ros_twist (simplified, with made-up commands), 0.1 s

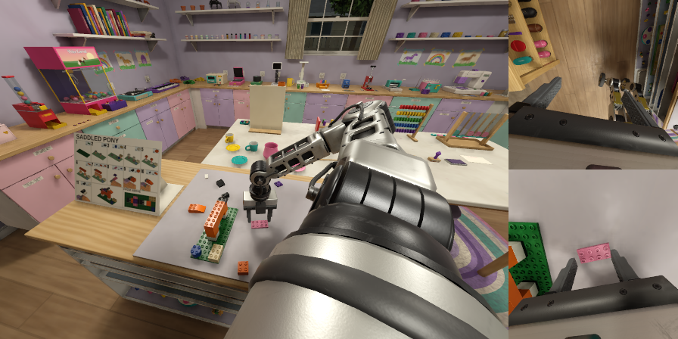R 283 -425 47, 0 0 -100, -82 -58 0, 61. L 351 395 377, 0 0 -100, 0 -100 0, 110. Base. Head -58 36. Camera 86 -74 560, 43 -69 -59, -85 -53 0

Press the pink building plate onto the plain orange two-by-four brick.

right_twist: {linear: {x: 0.003, y: 0.000, z: -0.062}, angular: {x: 0.00, y: 0.00, z: 0.00}}
right_gripper: {position: 0.061}
left_twist: {linear: {x: 0.000, y: 0.000, z: 0.000}, angular: {x: 0.00, y: 0.00, z: 0.00}}
left_gripper: {position: 0.110}
cmd_vel: {linear: {x: 0.000, y: 0.000}, angular: {z: 0.00}}
head: {pan: 0.00, tilt: 0.00}
